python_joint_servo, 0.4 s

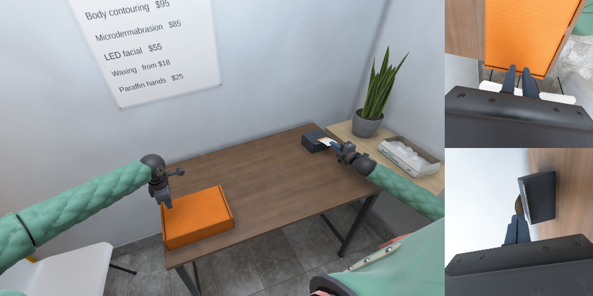R joints -14 37 3 108 -21 -15 148, 711 -537 102, 99 -8 -11, -11 1 -99, 0. L joints 87 61 -106 114 80 -73 -40, 677 328 176, 0 0 -100, -100 9 0, 14. Torso joints 815. Base. Camera 100 245 856, 74 -22 -64, -37 -92 -12
right.servo_j([-0.245, 0.645, 0.057, 1.884, -0.361, -0.264, 2.577])
right.gripper.move(0.000)
left.servo_j([1.516, 1.057, -1.855, 1.987, 1.400, -1.280, -0.700])
left.gripper.move(0.014)
torso.move(0.815)
base.move(0.000, 0.000, 0.000)

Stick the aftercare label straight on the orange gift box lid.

right.servo_j([-0.259, 0.644, 0.065, 1.897, -0.359, -0.265, 2.574])
right.gripper.move(0.002)
